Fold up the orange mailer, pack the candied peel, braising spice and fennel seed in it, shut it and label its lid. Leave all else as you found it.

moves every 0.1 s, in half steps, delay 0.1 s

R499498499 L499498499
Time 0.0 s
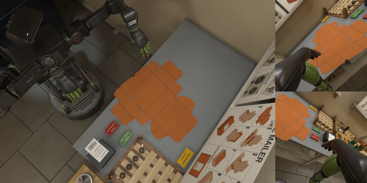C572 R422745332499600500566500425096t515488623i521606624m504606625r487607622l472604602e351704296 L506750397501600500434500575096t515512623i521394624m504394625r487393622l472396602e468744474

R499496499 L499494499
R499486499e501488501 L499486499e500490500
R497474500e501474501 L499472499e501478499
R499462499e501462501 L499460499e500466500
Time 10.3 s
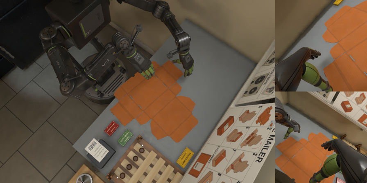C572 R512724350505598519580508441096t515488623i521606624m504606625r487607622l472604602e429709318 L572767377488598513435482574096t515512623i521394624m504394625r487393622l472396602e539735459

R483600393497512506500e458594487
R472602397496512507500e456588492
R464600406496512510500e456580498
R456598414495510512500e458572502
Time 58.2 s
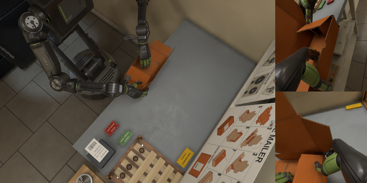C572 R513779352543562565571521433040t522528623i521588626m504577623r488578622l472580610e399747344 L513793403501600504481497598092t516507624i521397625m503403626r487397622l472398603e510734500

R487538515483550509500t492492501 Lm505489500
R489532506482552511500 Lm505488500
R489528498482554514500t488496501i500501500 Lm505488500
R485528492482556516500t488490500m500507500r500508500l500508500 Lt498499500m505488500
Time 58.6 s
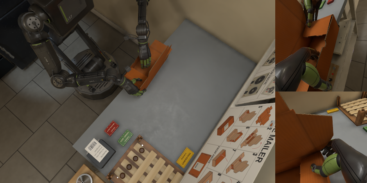C572 R511781353561571535537514408051t527517624i521588626m504578625r488578622l472580610e397757353 L514793404501600504481496598091t516505624i521397625m504400625r487397622l472398603e510734500

R480530495481556521500t491490500i500498499l500507500e534524552 Lm504488501
R475532501483556522500t486491500l500505499e539516552 Lt499500500m504488501
R479530505487542518500t483493501i500498500e532512542 Lm504487500
Rt480495501
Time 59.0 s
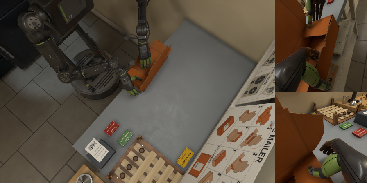C572 R507782352562578506500508400063t532508623i521586625m504585625r488586622l472587609e403760362 L514792404501600504481496598092t515505624i521397625m505399626r487397622l472398603e510733500

Rt477496501 Lm503486499
R496532499496500510500t475496500
Rt472496500
Rt470497499 Lt501500500m502486499
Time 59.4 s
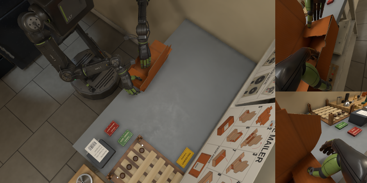C572 R506782352561579505498508400063t532507624i521586626m504585625r488586622l472588609e404760363 L513793404501600504481496598093t515505624i521397625m505398625r487397622l472398603e510734500

R503502497500500500500t468497499 L503502497500500500500
Rt467498498
Rt471502497 Lt500501500m499497500
Rt476506496 L497498497t500502500m497509501
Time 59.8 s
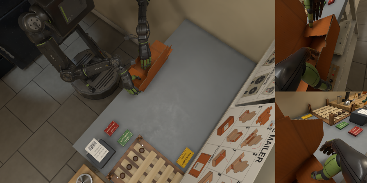C572 R508780351564577506497510401069t516501624i521586626m504585625r488586622l472588609e404760363 L514793403501600502481498598096t516506624i521397625m507385624r487397622l472398603e509734501

Rt477508497
R484528499493504510500t478508497 L494502500504500501500m498510501
R469552502487518523500t479509497 L490514502512502505500t500497500m499510500
R452570508482532532500t479510497 L486522504516502506500m500510500
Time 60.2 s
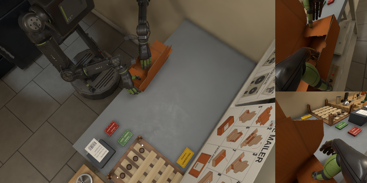C572 R507780351563578504494509401069t516502624i521586626m504585625r488586622l472588609e405760363 L514793403501600504481497598096t516508624i521397625m503391625r487397622l472398603e510734501

R446570518483544533500t476512497 L489524506t499497500m501511501
R450564520487546529500t469514497 Lt499499500m503512502
R468558512489528525500t463515498e520504532 L493524507509502505500t499503500m503513503
R479554503491510522500t464515500e508500510 Lt500504500m504514504
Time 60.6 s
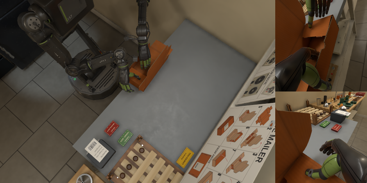C572 R499782354552584484465504407070t536501622i521585626m504585625r488586622l472588609e411762372 L513793403500600505482495598096t515505624i521397625m501392622r487397622l472398603e510734499

Rt462516500 Lt500504500m504515504
Rt462517500 Li500501500m504517504
R489548498t462519500 Lm505517504
R500532500t462520500 L495528506t500499500m505519504
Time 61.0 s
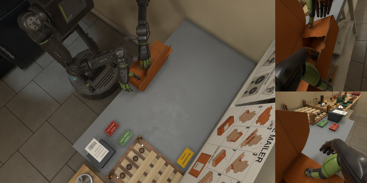C572 R499783355552583483463504407070t538501622i521585626m504585625r488586622l472588609e411761372 L513793403500600505482495598096t515511623i521397625m501392623r487397622l472398603e510734499

R510516501t462520500 Lm505519504
R514506502t464519499 L493530507m505519504
R510502507 Lt499498500i500499500m506519503
R505504512t472513496e521486503 L491530510m505519503
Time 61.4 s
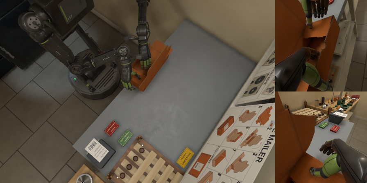C572 R503779356549585482463502407060t524511625i521585626m504585625r488586622l472588609e416759374 L514793402501600503482497598096t516510623i521398625m503395625r487397622l472398603e510734499

R498506514t474510496e515488498 Lt499498500
R492512509t477505496 Lt499497500m504518503
Rt481501497 Lt499496501
Rt483498497
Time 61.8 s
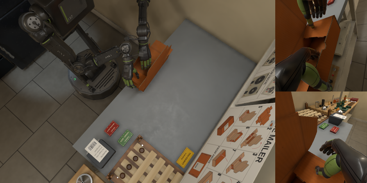C572 R504777359547586480463499407051t511520623i521585626m504585625r488586622l472588609e419757374 L514793402501600503481497598096t516507623i521397625m504397625r487397622l472398603e510734499

Rt484495498 Lt499497501
R491518498t485493498
Rt486492498 Lt499498500
Rt487490499 Lt499499500
Rt488489499
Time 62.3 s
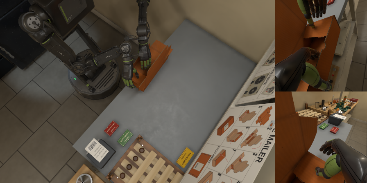C572 R504777358547586480463499407053t510517623i521585626m504585625r488586622l472588609e419757374 L514793402501600503481497598094t515505624i521397625m504397625r487397622l472398603e510734499

Rt489488499
Rt491487499
Rt492487499
Rt493487499
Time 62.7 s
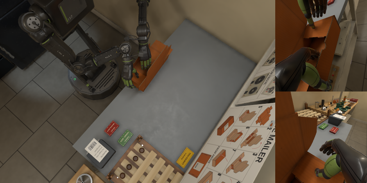C572 R503777358546586480463499407058t510513624i521585626m504585625r488586622l472588609e419757374 L514793402501600503481497598094t515505624i521397625m504397625r487397622l472398603e510734499

Rt494490499
Rt495493499
Rt497496499
Rt498498499
